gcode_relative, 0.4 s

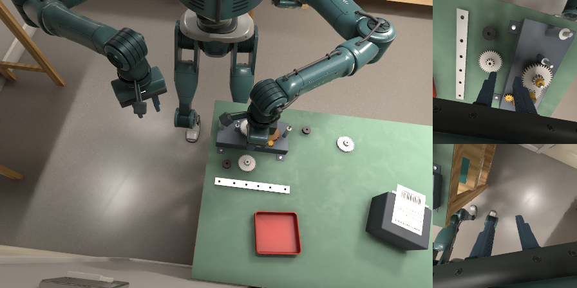R 460 -172 161, 1 0 -100, 48 -88 1, 37. L 503 114 94, 1 0 -100, -100 8 -1, 29. Base. Camera 815 -4 735, -42 3 -91, -4 100 5

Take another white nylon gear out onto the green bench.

T2 G91 G1 X-52.8 Y0.1 Z13.0
